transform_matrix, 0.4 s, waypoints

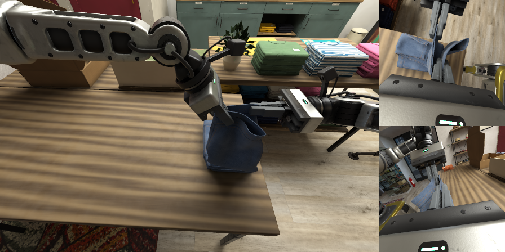R 397 -158 1088, 5 100 -1, 100 -5 -6, 4. L 374 -91 1078, -3 -59 -81, -100 5 0, 4. Base. Head 0 49. Camera 118 0 1342, 66 0 -75, 0 -100 0
right matrix: 0.066 0.997 0.049 0.397 0.011 -0.049 0.999 -0.158 0.998 -0.065 -0.014 1.088; gripper: 0.004
left matrix: -0.041 -0.999 -0.032 0.374 -0.806 0.052 -0.590 -0.091 0.591 0.001 -0.807 1.078; gripper: 0.004
base: 0.000 0.000 0.000
head: -0.001 0.848

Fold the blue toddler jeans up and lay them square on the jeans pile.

right matrix: 0.241 0.970 0.034 0.409 0.032 -0.043 0.999 -0.160 0.970 -0.239 -0.042 1.087; gripper: 0.005
left matrix: 0.017 -0.995 -0.099 0.392 -0.807 0.045 -0.589 -0.093 0.591 0.090 -0.802 1.075; gripper: 0.003
head: 0.001 0.848
